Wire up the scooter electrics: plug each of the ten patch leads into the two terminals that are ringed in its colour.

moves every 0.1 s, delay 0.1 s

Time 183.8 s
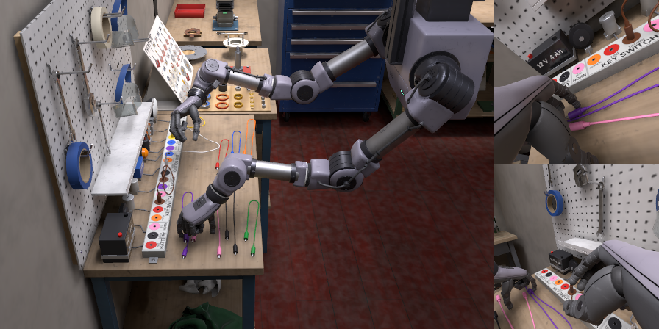C534 R449705590519570432413479455022t515528624i522566625m505565625r489540566l473538560e541683631 L459746523500600499596500527048t515497625i524411626m505456574r489460565l473462559e563703538

L501496500t500497500i500503500m500501500r500500501l500501500
L497495499501499500500t500500498i500499498m500500501l500500501
L496495498501498500500t500496493i500503493
L496496498500497500500t500493489i500506489
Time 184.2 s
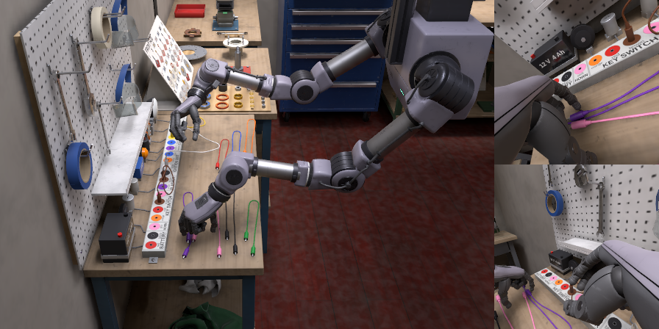C534 R449705590519570432413479455022t515528624i522566625m505565625r489540566l473538560e541683631 L459744523500600500596500528044t515495624i524414625m505457574r489460566l473462559e563703538

L496497498500497500500t500491486i500508486
L496498498500496500500t500490489i499509490
L496498497500496500500t500490494i499510495
L495498497500496500500t500490498i499510499
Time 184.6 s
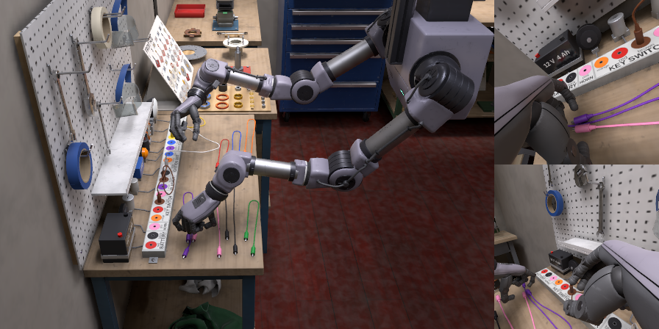C534 R449705590519570432413479455022t515528624i522566625m505565625r489540566l473538560e541683631 L457743522500600500595500533028t516483609i524424610m505457574r489460566l473462560e561702537

L495498497500496500500t500494500i499510500
L496498497500496500500i500505500
L497498498500496500500i500504500
L496498498500496500500
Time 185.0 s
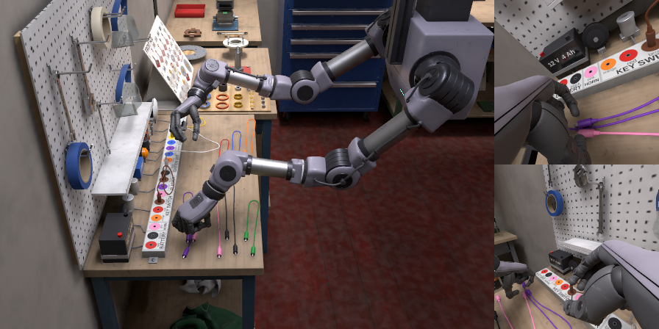C534 R449705590519570432413479455022t515528624i522566625m505565625r489540566l473538560e541683631 L455742521500600500592500538015t516476609i523434610m505457574r489460566l473462560e558700537

L495497497500496500500t500498500
L496498497499496500500t500497500
L496498497499497500500t500499500
L497499498500497500500t500498499i500503499m500500499r500500499l500500499
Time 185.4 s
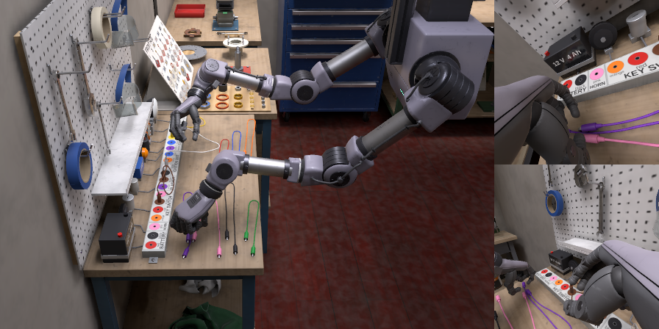C534 R449705589519570432413479455022t515528624i522566625m505565625r489540566l473538560e541683631 L454741520500600500590500543012t516474609i522436610m505457574r489460566l473462560e557699537

L497498498t500499500i500500499m500500501r500500499l500501500
Lt500499500i500501500m500500501
Lt500499500i500498500m500500501r500500501
Li500499501r500500501
Ll500499500
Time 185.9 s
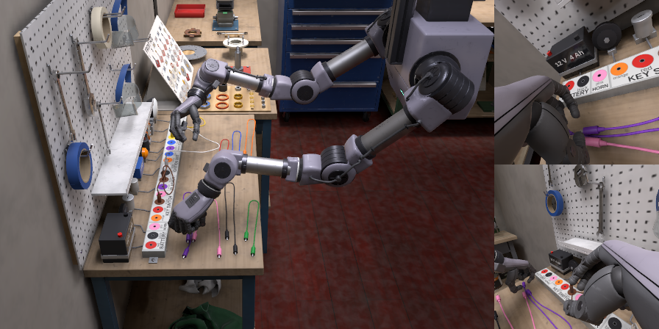C534 R449705590519570432413479455022t515528624i522566625m505565625r489540566l473538560e541683631 L453741520500600500589500545010t516472608i522436609m505457575r489460566l473463560e555698537

L500499499
L499492493500505501500
L499484485500510502500
L498481477500516503500
L497485474501519503500
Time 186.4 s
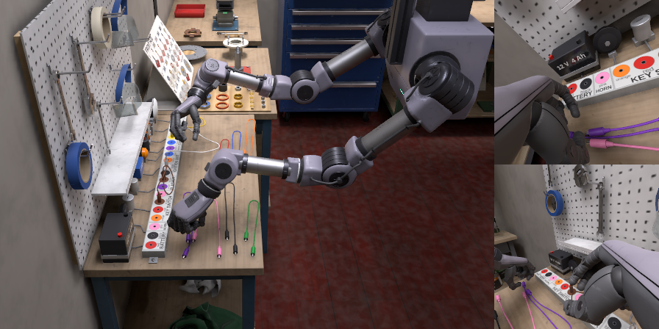C534 R449705590519570432413479455022t515528624i522566625m505565625r489540566l473538560e541683632 L452738517499600500592501539010t516472608i522436610m505457575r489460566l473462560e556698534

L496493474501520504500
L496500476500518504500
L498505482500514503500
L499506488500509502500
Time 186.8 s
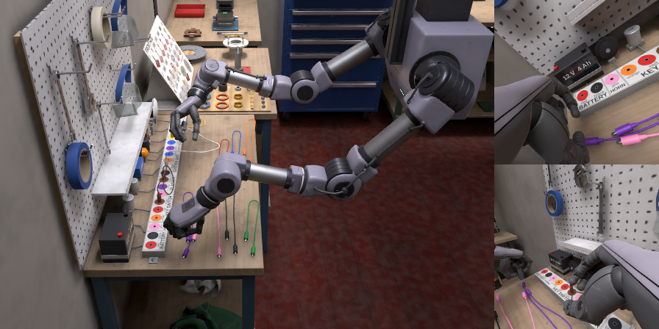C534 R449705589519570432413479455022t515528624i522566625m505565625r489540566l473538560e541683631 L451734506494600501599506513010t516472608i522436610m505457575r489460566l473462560e556699523

L500504495500504502500
L500502498
hold
hold
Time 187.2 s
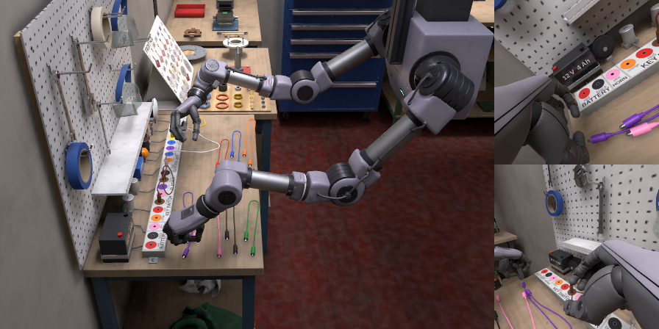C534 R449705590519570432413479455022t515528624i522566625m505565625r489540566l473538560e541683631 L450736503491600502600509505010t516472608i522436610m505457575r489460566l473462560e557700519

L500511501500501500500
L500522501
L500528501500501499500
L499527500500501500500
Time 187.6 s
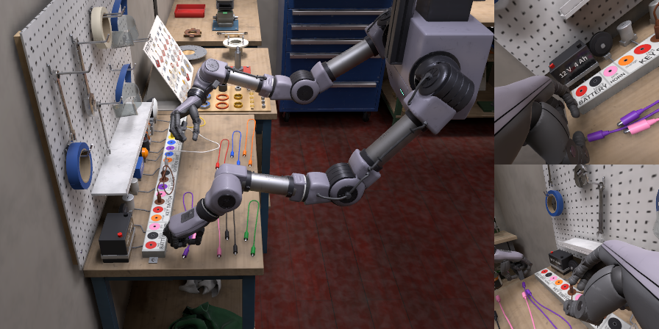C534 R449705590519570432413479455022t515528624i522566625m505565625r489540566l473538560e541683631 L450741503492600502600508504010t516472608i522436610m505457575r489460566l473462560e557700519

L499521500500501500500
L501515500
L500510500
L500507500
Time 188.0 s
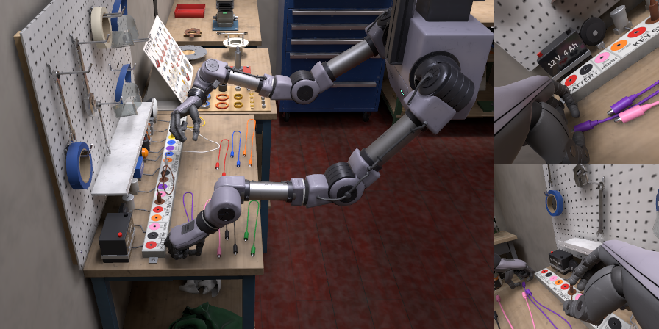C534 R449705590519570432413479455022t515528624i522566625m505565625r489540566l473538560e541683631 L450749503492600502600508503010t516472608i522436610m505457575r489460566l473462560e557700519

hold
hold
Lt500498501i500502500
L500501499t500495501i500505500
Li500505500
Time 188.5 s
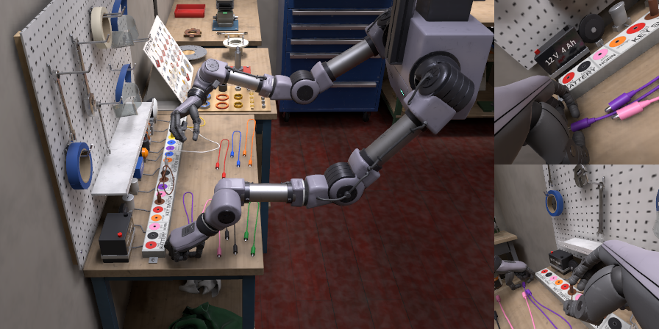C534 R449705589519570432413479455022t515528624i522566625m505565625r489540566l473538560e541683631 L450750503492600502600508503010t516471608i522436610m505457575r489460566l473462560e557700519

Lt499496500i499505500
Li499505500
Lt499498500i499505500
Lt500502500i500501499
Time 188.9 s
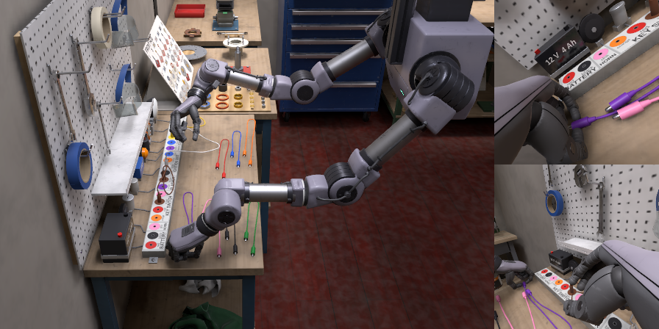C534 R449705590519570432413479455022t515528624i522566625m505565625r489540566l473538560e541683631 L450751503492600502600508503002t516467608i522442610m505457575r489460566l473462560e557699519

Lt501499499i500502498m500500499r500500499l500500499
L501497500t501497498i500504497m500500497r500500497l500500497
L501491500t501495498i500506497
L500487500m500500497r500500497
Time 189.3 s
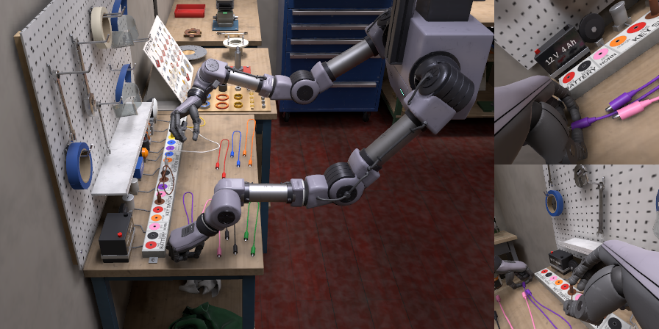C534 R449705589519570432413479455022t515528624i522566625m505565625r489540566l473538560e541683631 L450750503492600502600508503002t516467608i522444609m505456574r489460565l473462559e557700519

L499485500t501493498i500506497m500500497r500500497l500500498
L499487500m500500497r500500497l500500498
L500491499m500500497r500500497l500500498
L500495499m500500497r500500497l500500498
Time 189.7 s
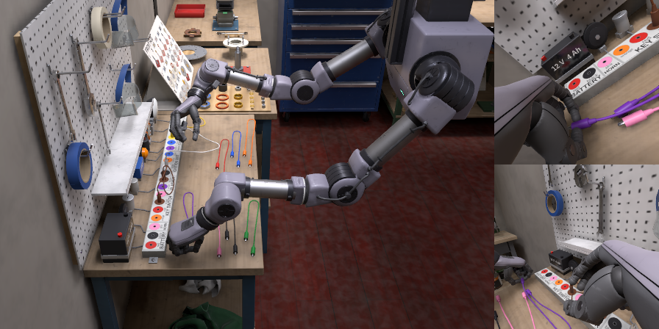C534 R449705590519570432413479455022t515528624i522566625m505565625r489540566l473538560e541683631 L450744503492600502600508503000t515466608i522445609m505456569r489460561l473462555e557700519

Lm500500497l500499498
Lm500500497r500499497l500499498
hold
L500499503501500500500m500500497l500499498
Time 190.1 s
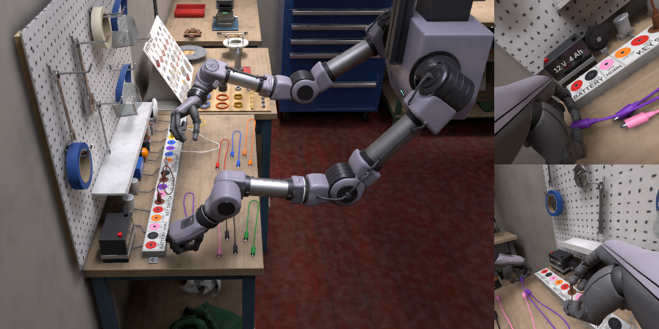C534 R449705590519570432413479455022t515528624i522566625m505565625r489540566l473538560e541683631 L450744503492600502600508503000t515466608i522445609m505456566r489460558l473461553e557700519

L500495515505499497500m500499498r500499499
L500489530510497494500
L500483545514496491500
L500480555517495488500
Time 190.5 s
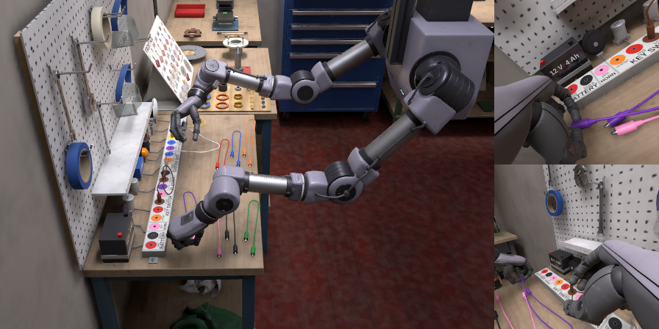C534 R449705589519570432413479455022t515528624i522566625m505565625r489540566l473538560e541683631 L450742509496600508600504505001t515466608i522445609m505456563r488458556l472460551e556699521

L501481559518494487500
L500481559518494487500
L501481561519494487500
L501481561519495487500
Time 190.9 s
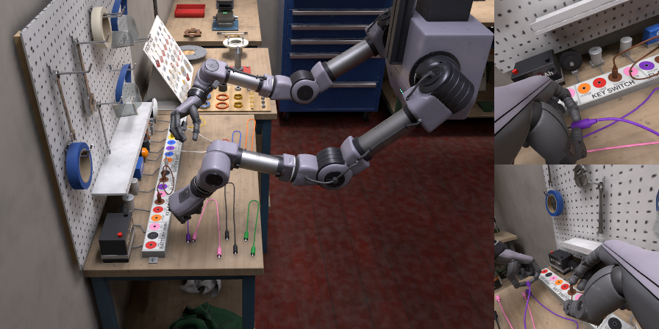C534 R449705589519570432413479455022t515528624i522566625m505565625r489540566l473538560e541683631 L451734533511594533598485512001t515466608i522445609m505455563r488458556l472460551e550693530

L501483560519495487500
L501483561519494488500
L501485558518494488500
L501486553516495489500
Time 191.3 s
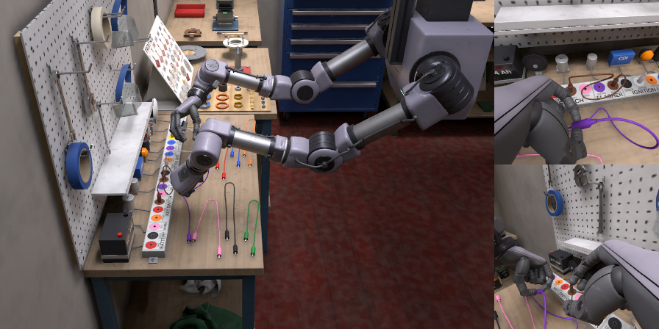C534 R449705589519570432413479455022t515528624i522566625m505565625r489540566l473538560e541683631 L452726560523578558592464513001t515466608i522445609m505455563r488458556l472460551e545686539

L500490540513496491500
L500493526508498495500
L501497512504499498500
hold
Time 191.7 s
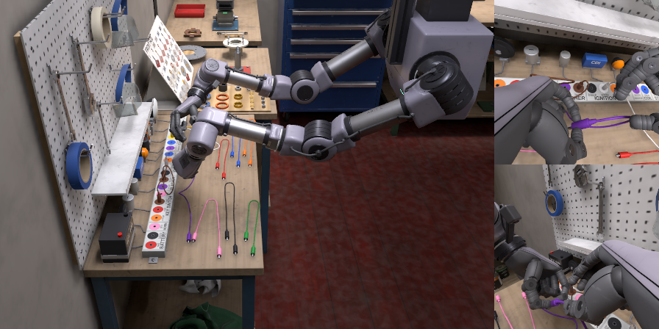C534 R449705590519570432413479455022t515528624i522566625m505565625r489540566l473538560e541683631 L453721578529563572586450510001t515466608i522445609m505455563r488458556l472460551e543681544

hold
hold
hold
hold
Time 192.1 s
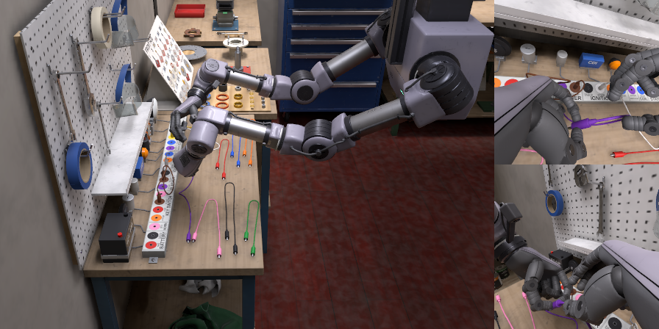C534 R449705589519570432413479455022t515528624i522566625m505565625r489540566l473538560e541683631 L453720579528562573586450509001t515466608i522445609m505455563r488458556l472460551e543681545

R504507496497502502500
R508513491494505504500
R511517487494505503500
R508515487496504502500
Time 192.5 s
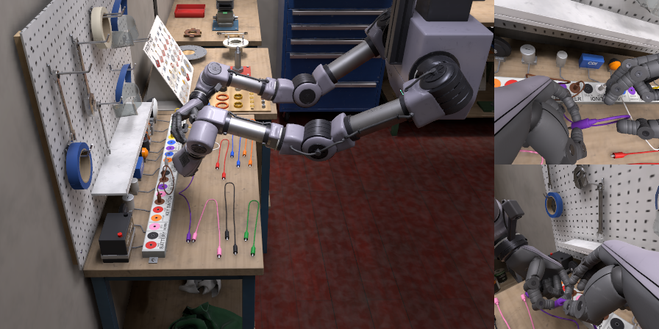C534 R450708588515568428413475458022t515528624i522566625m505565625r489540566l473538560e544688631 L453720579528562573586450509001t515466608i522445609m505455563r488458556l472460551e543681545

R504512488498502502500
R502511490t500502500i500498500m500499500
R502508492t500505500i500495500m500495500
R501506495
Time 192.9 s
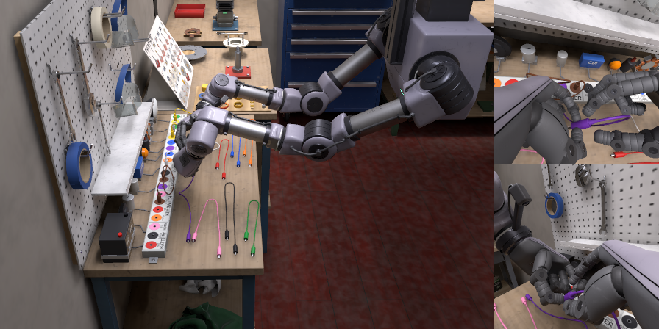C534 R452713583510566426412471462022t515528624i522565625m505565625r489540566l473538560e549692628 L453720579528562573586450509001t515466608i522445609m505455563r488458556l472460551e543681545

R501503498t500505500i499495500m500495500
Rt500505500i499495500m500495500
R500500500i499495500m500495500
Rt500505500i499494500m500495500 Lt502493496i500505498m500499499r500499499l500499499
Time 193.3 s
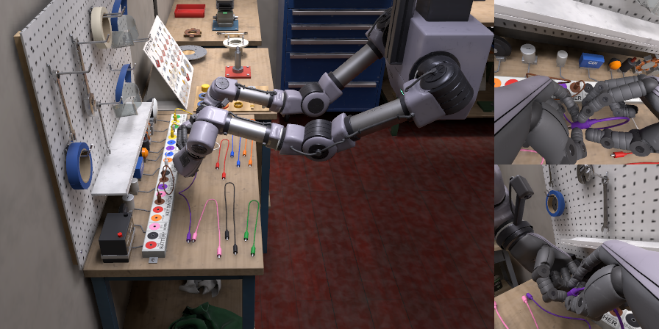C534 R453714581510566426412471462009t515535625i521558626m505558625r489540566l473538560e549693627 L453720579528562573586450509001t515466608i522445609m505455563r488458556l472460551e543681545

Rt500500499i500499500m500495500
Rt501508497i500495498m500496498r500500499l500500499
Rt502516494i499492496m500494496r500500497l500500498
Rm500494496l500500497
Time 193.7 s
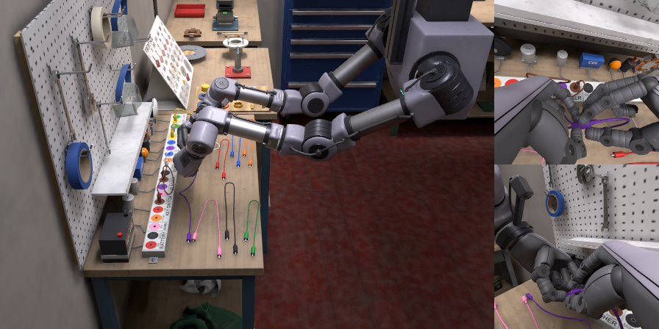C534 R452714581510566426412471462006t515535624i521556626m505555626r489540566l473538559e549693627 L453720579528562573586450509001t515465607i522444610m505454563r488457555l472460550e543681545

Rr500500497
Ri499492497r500500497l500500498 Lt501495498
Rt501515495l500500498 L500501500t501498499i500503499
Rm500493497r500500497l500500498 L500501499t500501500i500499500
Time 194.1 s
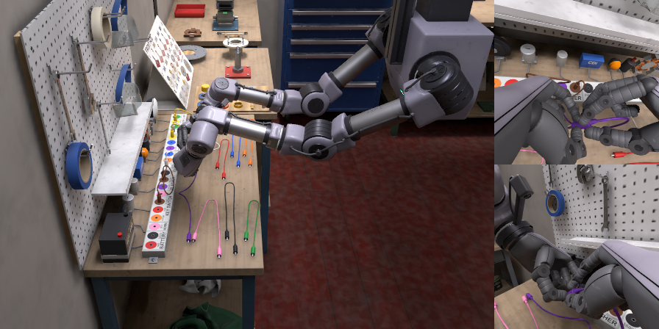C534 R452714581510566426412472462004t515537624i521556625m505556625r489540562l473538556e549693627 L453720579528562573586450509001t515465607i522444610m505454563r488457555l472459550e543681545

Rt501516495r500500497l500500498 L500501499
Ri499491497l500501498 L500501498i500499500
Rt502516494r500501497l500501498 L499501495t500501500i500499500
Rt502517494l500501498 L499499491t500502500i500498500
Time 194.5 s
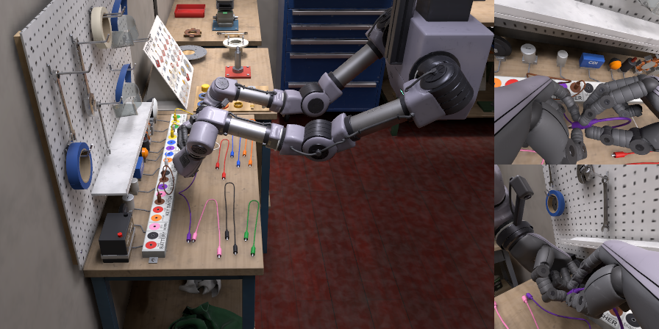C534 R452714581511566426412472462003t515537624i521556625m505556625r489540559l473538554e549693627 L453721578528562573586450509003t515467607i522443610m505454563r488457555l472459550e543681544

Rm500492496l500501498 L496497486499500500500t500506501i501493500m500501502r500501502l500501501
Ri499490496r500501499 L492497481496500501500m500502506r500501505l500501504
R500500511501501499500t502518493l500501499 L486500475491501504500t500503501m500502507r500503506l500501504
R501501526502503499500m500491496r500502499l500501499 L481505470485502507500m500501507r500502507l500501504
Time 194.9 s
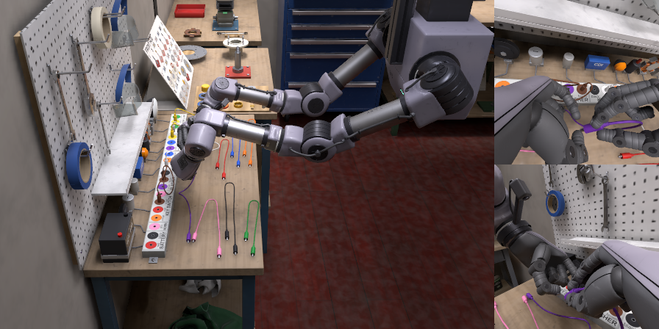C534 R452714581510566426412471462003t515538624i521556625m505556625r488541557l472539552e549693627 L451720573528564571586450511010t515471608i522437610m505456565r488458557l472460552e541680542

R502503543504504499500 L481510468479502509500t500499500m500500506r500501505l500501504
R502503554505505498500t502519493 L484514465474502511500r500500504l500501504
R503503560506506498500i499489496 L493518465471502512500l500501504
R504504561506506498500t502520492m500491495 L504520465471502513500m500500501
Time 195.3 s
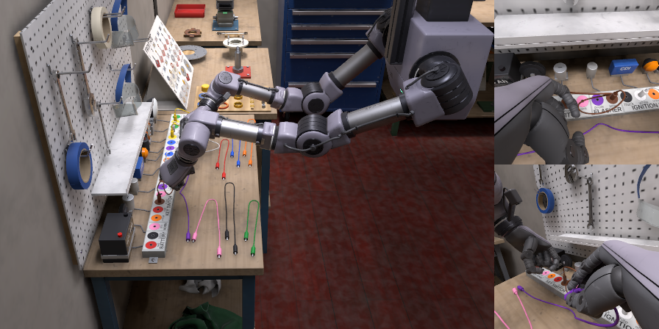C534 R453715597508569428409475466003t515538624i521556625m505556625r488543556l472540551e551696635 L444724559521584551592465519010t515471608i522436610m505457573r489460564l473462557e538675540

R505506558506506498500 L515520467473502512500m500500501r500500501
R504507556506506498500 L522521468474502511500
R503505543504504498500 L521517475478501509500
R502503529503503499500 L517512483485501506500
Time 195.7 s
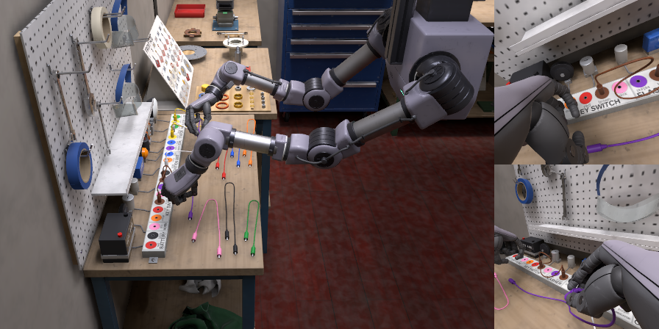C534 R455718621504575434406480472003t515538624i521556625m505556625r488543556l472540551e555698649 L447733543506599515596490525010t515471608i522436610m505457574r489460566l473462559e548689544

R501502515 L510506490492501503500
hold
R500500501
hold
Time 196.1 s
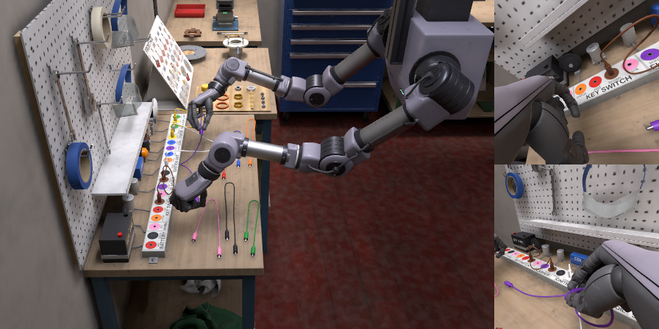C534 R455719629503577436405482474003t515538624i521556625m505556625r488543556l472540551e556698654 L452736538501600501597499525010t515471608i522436610m505457574r489460566l473462559e556696546

hold
L494493505500502500500
L485484512500505501500
L478479521500508501500
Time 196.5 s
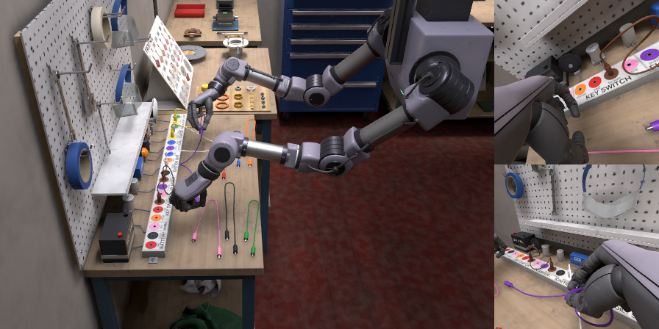C534 R456719629503577436405482474003t515538624i521556625m505556625r488543556l472540551e556698654 L451735538501600501597499524010t515471608i522436610m505457574r489460566l473462559e555695546

L478481527499511501500
L485488526499511500500
L492497521500509500500
L497501512500505500500
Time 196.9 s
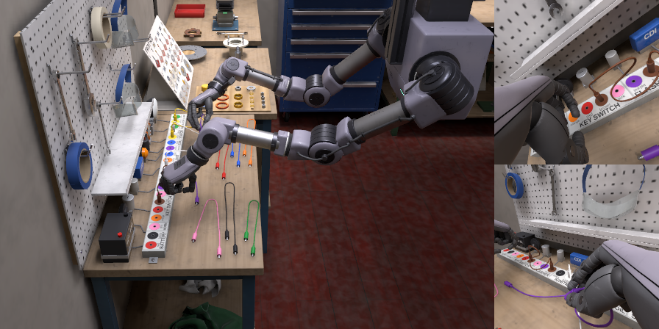C534 R455718629503577436405482474003t515538624i521556625m505556625r488543556l472540551e556698654 L443728548500600499599500511010t515471608i522436610m505457574r489460566l473462559e548686548

L500501505
L500500501
hold
hold
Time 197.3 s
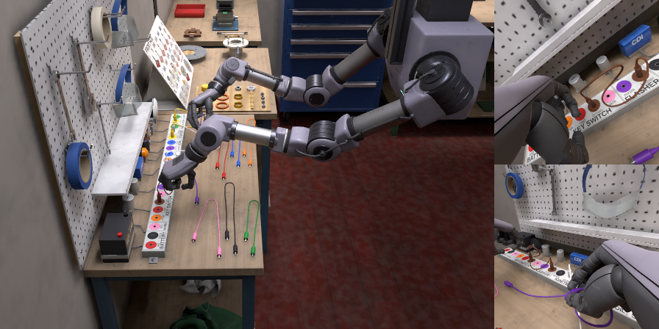C534 R455719629503577436405482474003t515538624i521556625m505556625r488543556l472540551e556698654 L442728551500600499600500506010t515471608i522436610m505457574r489460566l473462559e547685549

B500496503
B498485510
B497470520
B496456529
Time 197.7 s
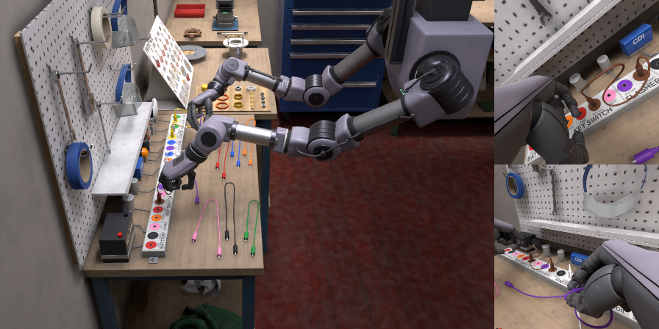C534 R455719629503577436405482473003t515538624i521556625m505556625r488543556l472540551e555698656 L443728551500600499600500507010t515471608i522436610m505457574r489460566l473462559e548685551

B495445536
B494439540
B494436542
B495437542
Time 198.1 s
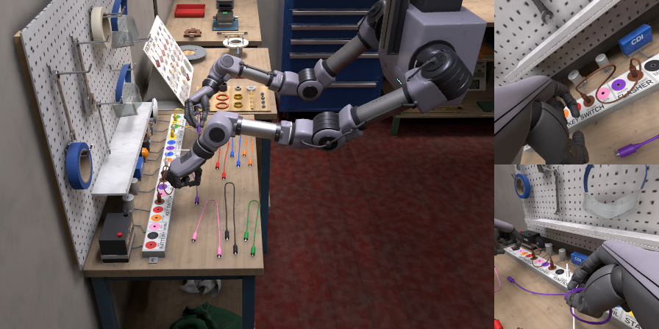C534 R453719634509577437408482464003t515538624i521556625m505556625r488543556l472540551e550698670 L448728555500600500599500517010t515471608i522436610m505457574r489460566l473462559e552685565

B495443538
B496451533
B496464524
B498477515
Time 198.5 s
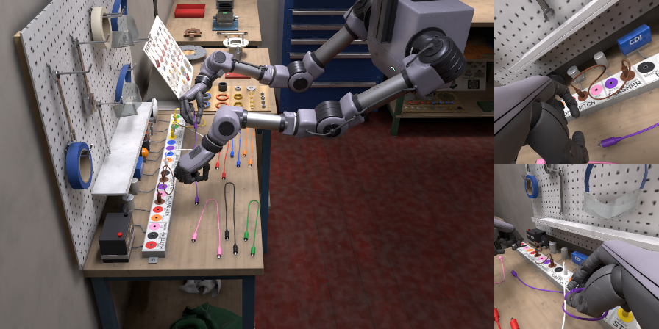C534 R449718640516577438413482454003t515538624i521556625m505556625r488543556l472540551e542698685 L453729561500600500596500527010t515471608i522436610m505457574r489460566l473462559e556685581

R500500498
hold
hold
hold
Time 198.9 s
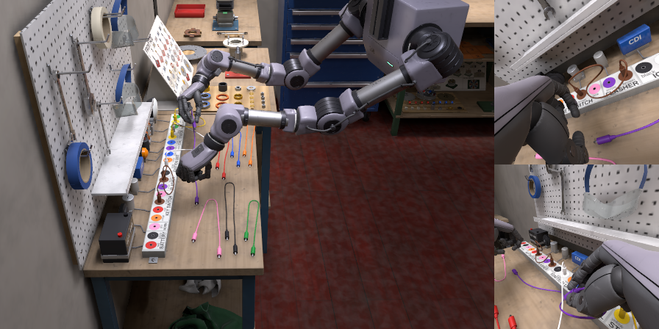C534 R448718641518577438414482452003t515538624i521556625m505556625r488543556l472540551e540698689 L454728562500600499595500530010t515471608i522436610m505457574r489460566l473462559e556685585

hold
hold
hold
L500515500
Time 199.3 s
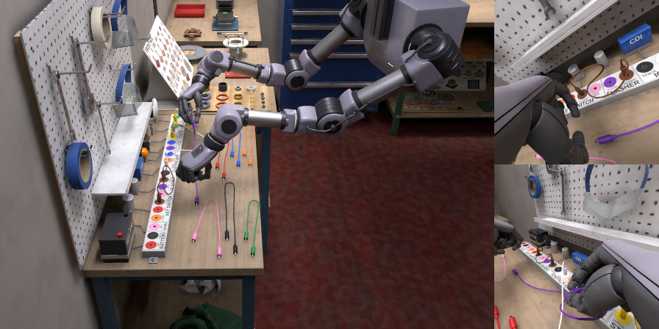C534 R448719641518577438414482452003t515538624i521556625m505556625r488543556l472540551e540698689 L454728561500600499595500530010t515471608i522436610m505457574r489460566l473462559e556685585

L500531500
L501542500
L501541500
L500535500
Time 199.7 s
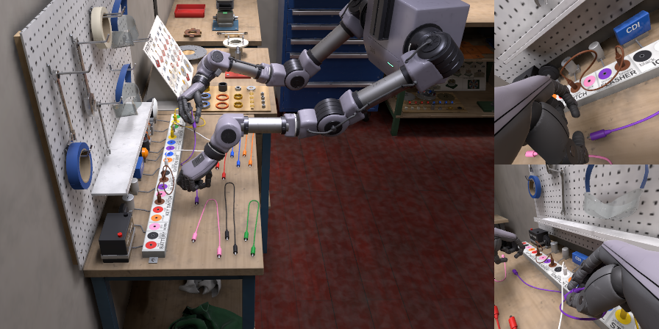C534 R448719641518577438414482452003t515538624i521556625m505556625r488543556l472540551e540698689 L454739562500600499595500530010t515471608i522436610m505457574r489460566l473462559e557685584

L499524500
L499515500
L500509500
L500504500
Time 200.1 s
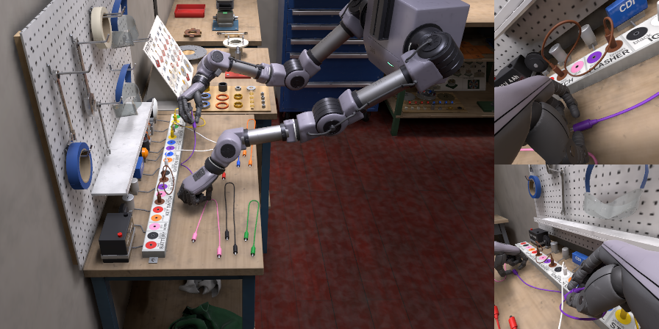C534 R448719641518577438414482452003t515538624i521556625m505556625r488543556l472540551e540698689 L454750562500600500595500530010t515471608i522436610m505457574r489460566l473462559e555684582

hold
hold
hold
L501501501t500497500i500504500
Lt500496500i499505500
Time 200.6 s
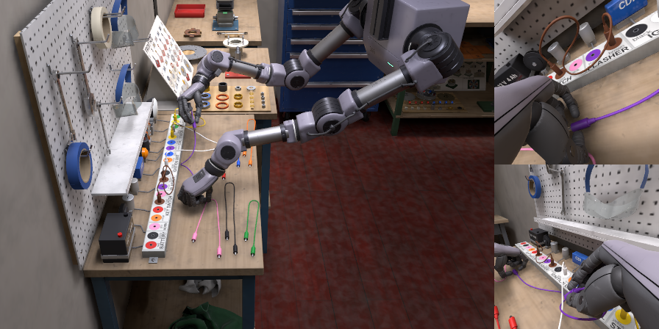C534 R448719641518577438414482452003t515538624i521556625m505556625r488543556l472540551e540698689 L454751562500600499595500530010t515471608i522436610m505457574r489460566l473462559e555683582

Lt500496500
Lt500497500i499505500
Lt500498500i499505500
R501499498 Lt500498500
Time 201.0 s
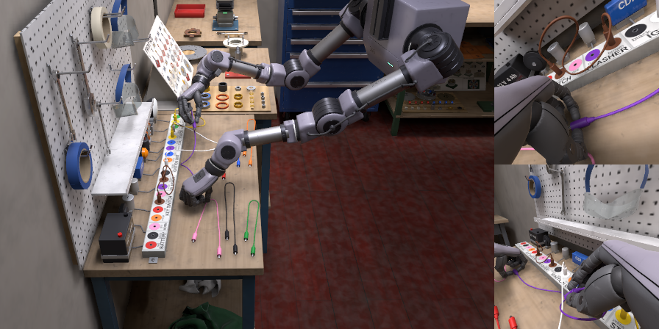C534 R448718641518577438414482452003t515538624i521556625m505556625r488543556l472540551e540698689 L454751562500600499595500530002t515467608i522443610m505457574r489460566l473462559e555684582

R503492488502501500500 Lt500501499i500501499
R505484476505501499500 L500500501t501498498i500502498m500500498r500500498l500500499
R507476463508502498500 L500497500t501495498i500504497m500500497r500500497l500500497
R509471457509503498500 L500493499501500500500t501494498m500500497
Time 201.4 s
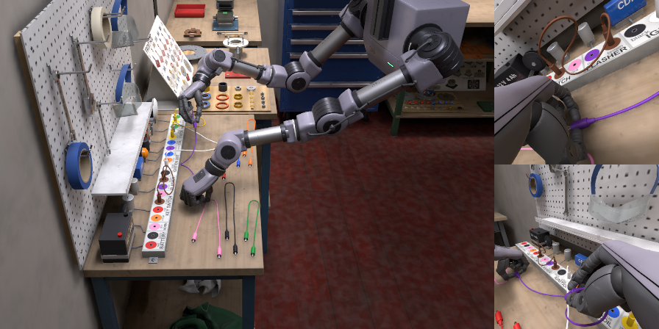C534 R449714634518579442413485452003t515538624i521556625m505556625r488543556l472540551e540698684 L455751562500600500595500530002t515467607i522444609m505456573r489460565l473462559e555684582

R510471457509504499500 L501488497t501494498i500506498m500500497r500500497
R509473461508504499500 L503485494502499500500t501494498m500500497r500500497l500500498
R507480470507503499500 L507480487504497499500m500500497l500500498
R505486480505502499500 L511476476507495498500i499506497m500500497r500500497l500500498
